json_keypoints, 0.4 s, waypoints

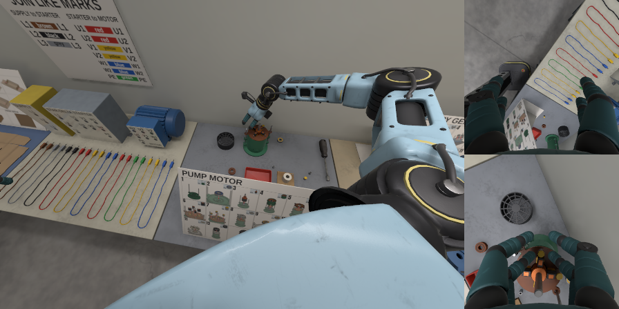R 550 -329 148, 30 15 -94, 52 -85 3, 21, tips 18 -19 131, 19 18 131, -19 18 131, -19 -18 131. L 399 383 354, 0 0 -100, 100 0 0, 112, tips 19 66 131, 19 -66 131, -19 -66 131, -19 66 131. Base. Head -26 57. Camera 116 -30 684, 48 -24 -84, -43 -90 0
{"right": {"points": [513.2, -347.5, 260.7, 539.0, -311.6, 147.3, 560.4, -346.7, 148.5], "thumb": [18.3, -19.1, 131.2], "index": [18.6, 18.3, 131.3], "middle": [-18.6, 18.2, 131.1], "ring": [-18.6, -18.2, 131.2]}, "left": {"points": [399.0, 382.7, 474.0, 464.5, 382.9, 353.8, 332.8, 382.8, 354.2], "thumb": [18.6, 66.1, 131.0], "index": [18.6, -66.1, 131.0], "middle": [-18.6, -66.1, 131.0], "ring": [-18.6, 66.1, 131.0]}, "base": [0.0, 0.0, 0.000], "head": [-0.450, 1.000]}

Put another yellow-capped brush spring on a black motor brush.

{"right": {"points": [513.0, -347.3, 314.5, 538.8, -311.4, 201.1, 560.2, -346.5, 202.3], "thumb": [18.4, -18.0, 131.2], "index": [18.6, 18.5, 131.3], "middle": [-18.6, 18.5, 131.1], "ring": [-18.6, -18.5, 131.2]}, "left": {"points": [399.1, 382.8, 473.8, 464.7, 382.9, 353.6, 333.0, 382.8, 353.9]}, "base": [-0.1, 0.0, 0.000], "head": [-0.447, 1.000]}
